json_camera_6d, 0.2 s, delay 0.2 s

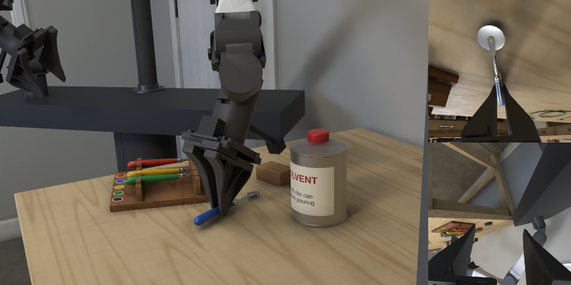R -367 -128 1209, 80 60 3, 39 -56 73, 75. L 11 96 798, -30 94 -14, 79 17 -59, 11. Camera 334, -6 -96 -28
{"right": {"position": [-0.367, -0.128, 1.209], "rotation": [-0.457, 0.572, 0.681, 0.389, -0.559, 0.732], "gripper": 0.075}, "left": {"position": [0.011, 0.096, 0.798], "rotation": [0.535, 0.288, 0.794, 0.789, 0.166, -0.592], "gripper": 0.011}}

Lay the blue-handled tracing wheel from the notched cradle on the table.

{"right": {"position": [-0.367, -0.128, 1.209], "rotation": [-0.457, 0.572, 0.681, 0.389, -0.559, 0.732], "gripper": 0.075}, "left": {"position": [0.004, 0.094, 0.803], "rotation": [0.526, 0.290, 0.799, 0.783, 0.202, -0.588], "gripper": 0.036}}
